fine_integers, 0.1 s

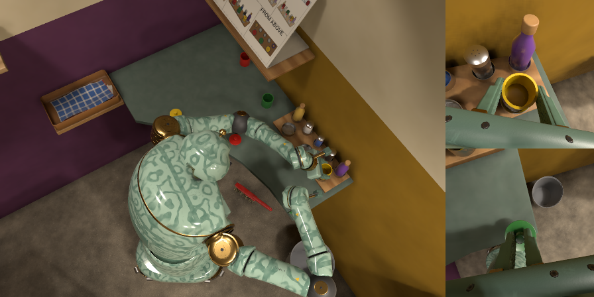R 450 -207 61, 24 0 -97, 2 -100 0, 15. L 639 -136 67, 64 -29 -71, -43 -90 -1, 51. Base. Camera -15 -384 1451, 22 34 -91, 88 -47 3
45007,-20652,6086,-31174,-345,-3767,1453,63936,-13606,6672,27002,-6094,11117,5105,0,0,0

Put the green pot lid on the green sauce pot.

45002,-20643,6103,-31175,-345,-3769,14,63904,-13590,6400,26997,-6093,11117,4550,0,1,0
